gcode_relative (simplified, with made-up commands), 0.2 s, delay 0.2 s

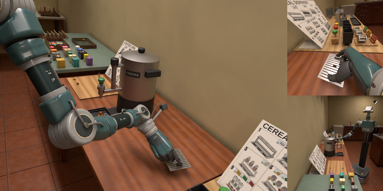R 264 -663 60, 32 -56 -76, -87 -50 0, 45, tips 15 8 125, 14 92 126, 7 43 68, -10 40 60, -21 40 54. Base. Camera -438 -591 656, 89 11 -45, 18 -98 12

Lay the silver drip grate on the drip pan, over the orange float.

G91 G1 X0.3 Y-0.2 Z2.6 A0.0 B0.0 C0.0 S30.2
M100 (thumb) 0.0 2.4 -1.2
M100 (index) 0.5 -2.5 -1.1
M100 (middle) 0.0 0.0 -1.3
M100 (little) -0.4 1.0 -1.6
